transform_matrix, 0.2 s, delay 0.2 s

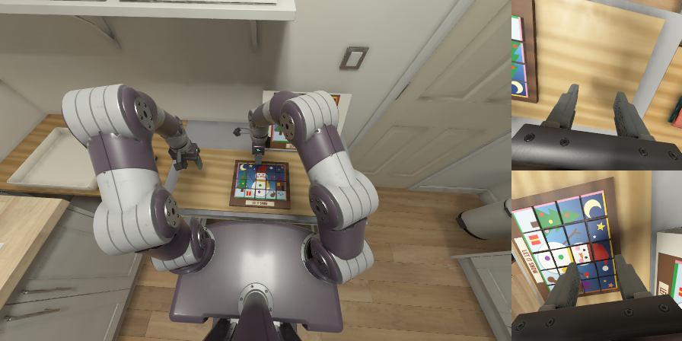R 459 15 146, 0 0 -100, 100 -1 0, 53. L 384 290 163, 1 1 -100, 0 100 1, 53. Base. Camera 10 5 771, 51 3 -86, 5 -100 0
right matrix: 0.011 1.000 -0.001 0.459 1.000 -0.011 -0.001 0.015 -0.001 -0.001 -1.000 0.146; gripper: 0.053
left matrix: -1.000 -0.002 0.010 0.384 -0.002 1.000 0.005 0.290 -0.010 0.005 -1.000 0.163; gripper: 0.053
base: 0.000 0.000 0.000

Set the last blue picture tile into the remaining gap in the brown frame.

right matrix: 0.012 1.000 0.002 0.473 1.000 -0.012 -0.004 0.009 -0.004 0.002 -1.000 0.157
